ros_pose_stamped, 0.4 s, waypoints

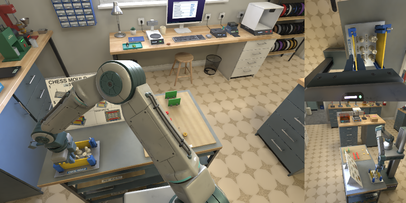R 344 450 93, 0 0 -100, 100 5 0, 12. Base. Camera 4 139 748, 70 -10 -71, -15 -99 0
pose: {position: {x: 0.3445, y: 0.4501, z: 0.0935}, orientation: {x: 0.688, y: 0.726, z: -0.002, w: 0.002}}
gripper: {position: 0.0118}
base: {forward: 0.0000, left: 0.0000, turn_left: 0.000}

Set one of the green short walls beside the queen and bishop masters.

pose: {position: {x: 0.3848, y: 0.3819, z: 0.1240}, orientation: {x: 0.812, y: 0.584, z: -0.001, w: 0.002}}
gripper: {position: 0.0178}
